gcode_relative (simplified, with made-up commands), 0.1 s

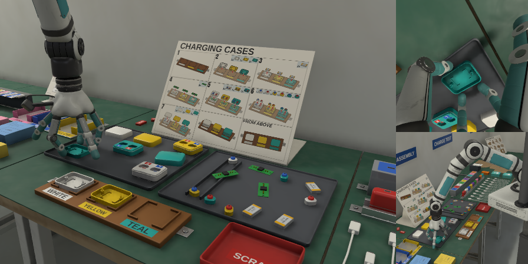R 389 445 23, 0 0 -100, 93 36 0, 66, tips 0 -41 147, 112 -36 129, 24 34 147, -24 33 147, -111 -36 131. Base. Camera 136 -395 370, 57 74 -35, 79 -61 2

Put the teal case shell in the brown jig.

G91 G1 X0.0 Y0.0 Z0.0 A0.0 B0.0 C0.0 S65.8
